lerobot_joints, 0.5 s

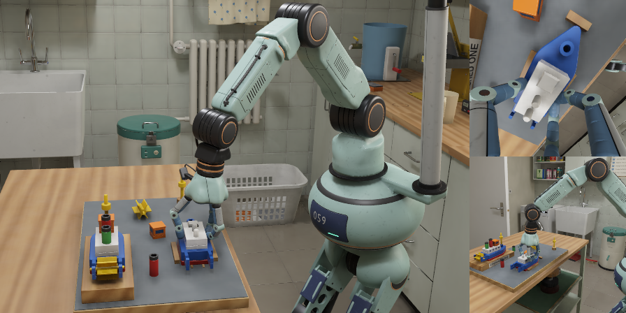R joints -11 33 90 -9 45 -136, 545 89 71, 9 -7 -99, -89 44 -11, 37, tips 0 -44 145, 7 16 140, -6 16 139. Torso joints 273. Base. Camera 1234 1145 676, -56 -76 -31, -81 58 3
{"j1.pos": -11.2, "j2.pos": 32.8, "j3.pos": 90.0, "j4.pos": -9.0, "j5.pos": 45.4, "j6.pos": -136.4, "grip.pos": 26, "thumb_x.pos": 0.0, "thumb_y.pos": -44.3, "thumb_z.pos": 145.0, "index_x.pos": 7.5, "index_y.pos": 15.8, "index_z.pos": 139.6, "middle_x.pos": -6.1, "middle_y.pos": 16.0, "middle_z.pos": 138.8, "t1.pos": 273.4, "forward.pos": 0.0, "left.pos": 0.0, "turn_left.pos": 0.0}

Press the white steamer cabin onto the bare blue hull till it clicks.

{"j1.pos": -11.2, "j2.pos": 32.0, "j3.pos": 89.8, "j4.pos": -8.8, "j5.pos": 46.5, "j6.pos": -136.6, "grip.pos": 53, "thumb_x.pos": 0.0, "thumb_y.pos": -46.9, "thumb_z.pos": 146.8, "index_x.pos": 36.8, "index_y.pos": 24.7, "index_z.pos": 146.1, "middle_x.pos": -37.8, "middle_y.pos": 25.2, "middle_z.pos": 146.4, "t1.pos": 273.4, "forward.pos": 0.0, "left.pos": 0.0, "turn_left.pos": 0.0}
